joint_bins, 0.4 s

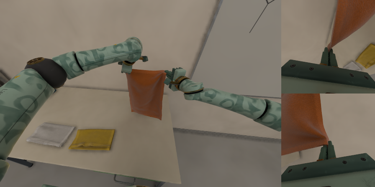R joints 77 39 -86 103 6 -45 11, 623 -82 1311, 90 42 -9, 10 0 99, 3. L joints 96 21 -86 81 88 -119 14, 621 171 1322, 60 38 -70, -76 -1 -65, 3. Torso joints 526. Base. Head 7 40. Camera 105 10 1574, 76 9 -64, 12 -99 0

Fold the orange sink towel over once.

116 118 138 89 83 177 129 3 122 111 121 96 97 142 121 3 128 128 128 128 128 128
